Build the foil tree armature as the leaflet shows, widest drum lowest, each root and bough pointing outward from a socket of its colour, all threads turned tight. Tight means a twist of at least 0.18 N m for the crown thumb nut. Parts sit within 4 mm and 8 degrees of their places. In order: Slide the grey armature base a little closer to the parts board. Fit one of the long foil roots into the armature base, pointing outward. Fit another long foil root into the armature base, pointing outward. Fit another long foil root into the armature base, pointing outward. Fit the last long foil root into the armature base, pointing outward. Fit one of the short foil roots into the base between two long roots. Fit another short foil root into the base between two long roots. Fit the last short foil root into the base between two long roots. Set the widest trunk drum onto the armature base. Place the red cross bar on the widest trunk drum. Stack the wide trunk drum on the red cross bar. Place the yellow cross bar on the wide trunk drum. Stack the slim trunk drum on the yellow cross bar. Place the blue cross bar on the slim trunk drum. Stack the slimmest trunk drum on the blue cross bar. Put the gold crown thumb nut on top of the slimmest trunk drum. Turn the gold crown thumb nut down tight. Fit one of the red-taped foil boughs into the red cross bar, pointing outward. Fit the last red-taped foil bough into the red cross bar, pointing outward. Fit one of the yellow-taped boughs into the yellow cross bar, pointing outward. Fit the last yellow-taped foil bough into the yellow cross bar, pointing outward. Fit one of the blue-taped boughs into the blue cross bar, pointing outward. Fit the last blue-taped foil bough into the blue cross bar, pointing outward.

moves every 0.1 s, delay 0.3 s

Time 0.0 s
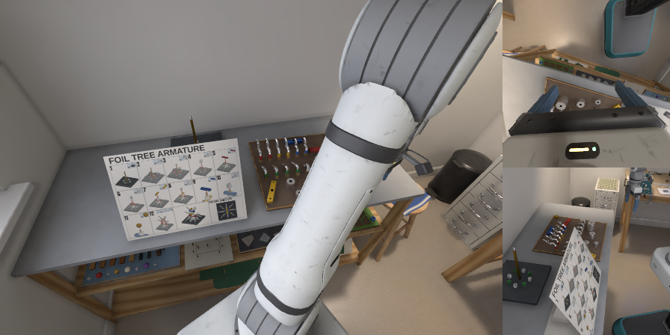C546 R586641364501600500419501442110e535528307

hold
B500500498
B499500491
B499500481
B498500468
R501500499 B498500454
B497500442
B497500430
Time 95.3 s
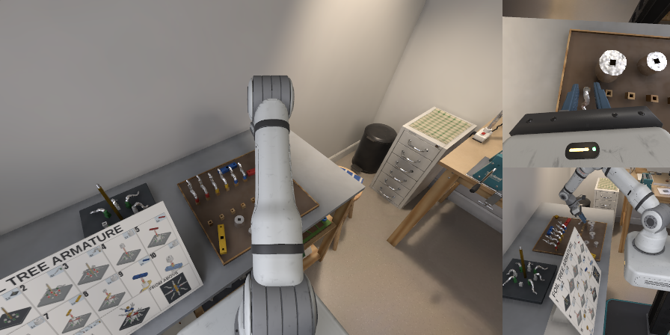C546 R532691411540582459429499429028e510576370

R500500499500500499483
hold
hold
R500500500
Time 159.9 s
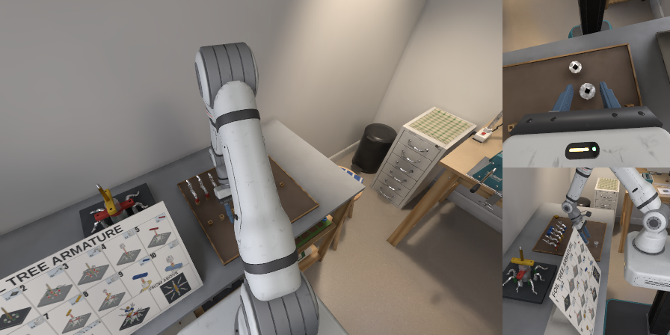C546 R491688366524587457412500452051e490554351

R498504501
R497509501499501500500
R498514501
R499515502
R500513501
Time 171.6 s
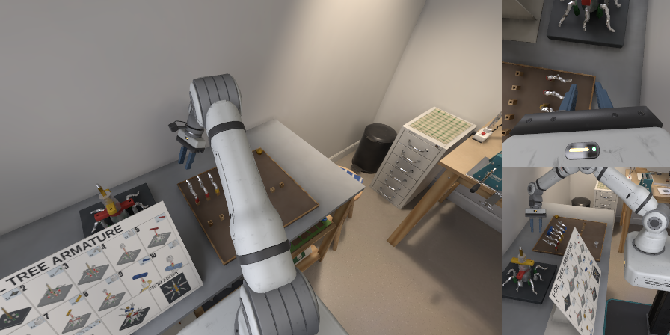C546 R437674417466586463427500568034e483574364

R547518522501507500500
R545519514500507500500
R539518507499506500500
R526517501499505499500
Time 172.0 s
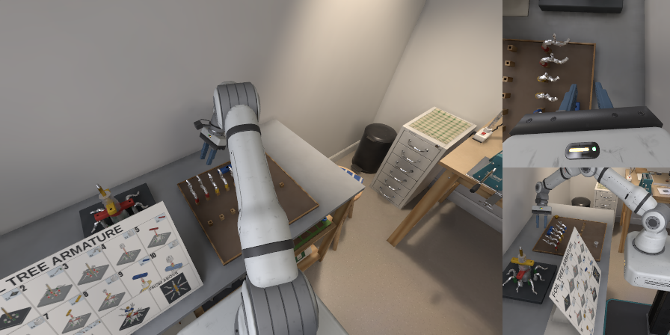C546 R455681429463587467433499574034e493581371

R513515499500504499500
R504510499
R501504499
R500500500500500500500
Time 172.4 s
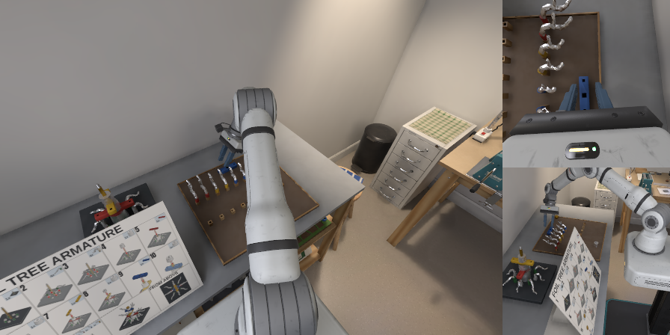C546 R470688433460586470440500580034e502586374

hold
hold
hold
R502502500
R503506501
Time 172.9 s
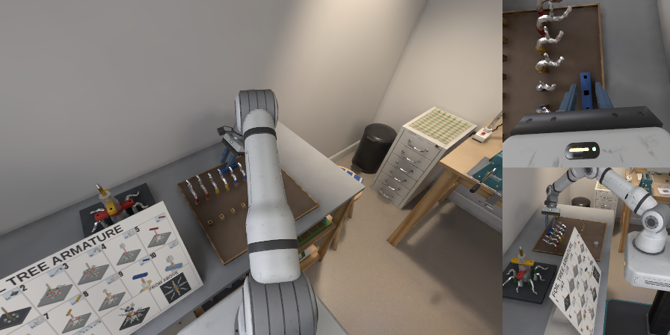C546 R471691433460587471441500581034e503586374

R503510501
R502511501500501500500
R501509500
R501508500
R500505500
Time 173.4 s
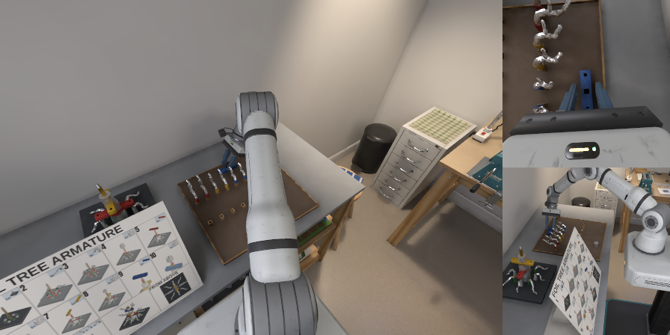C546 R472694433460587471441500581034e503588375

hold
R500500500
R500500500500500500482
hold
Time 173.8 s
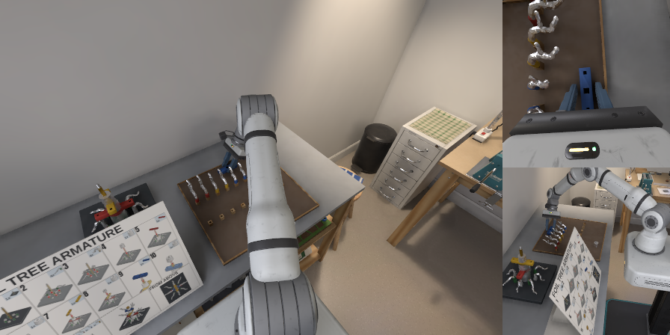C546 R473697433459587471442500581034e503590376

hold
hold
hold
hold
hold
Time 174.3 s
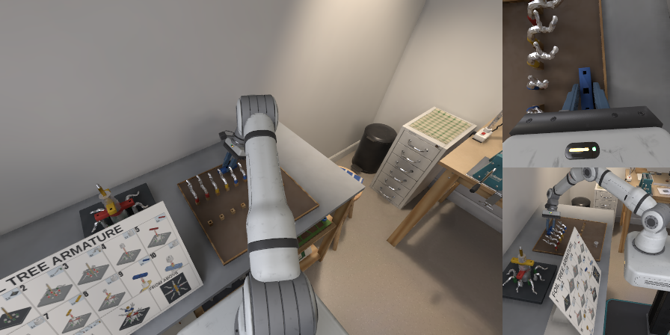C546 R472697433459587471442500581022e503591376

hold
R500490500
R498481500
R488471499
R476469495
R464467488499500499500
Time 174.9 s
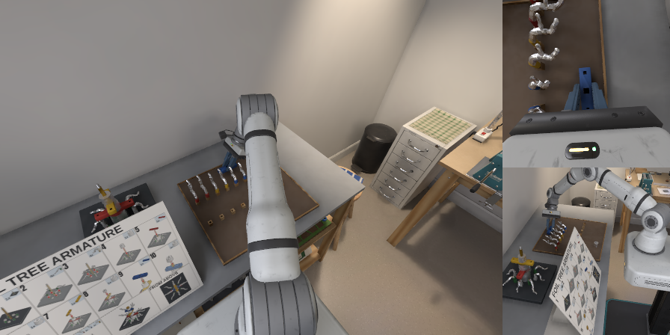C546 R472695433459587471442500581022e503590376

R458467480
R457469472499500499500
R458471468
R459473464
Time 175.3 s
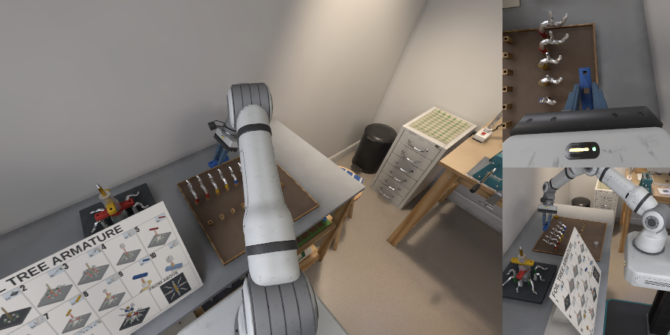C546 R462682430460587471442501582022e499581372

R460473463499499500500
R461474462
R461474462499500500500
R461475461
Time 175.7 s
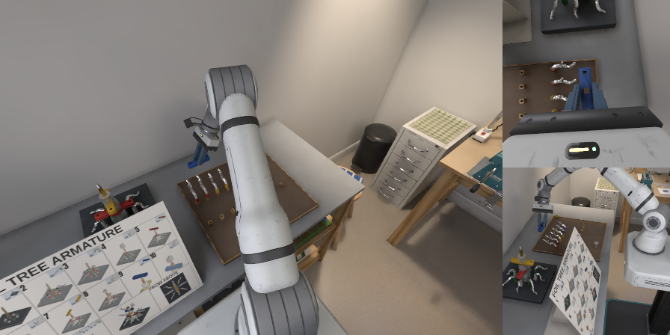C546 R445671417461587470442502581022e490568363

R461474461
R461475461
R461475461
R461475460
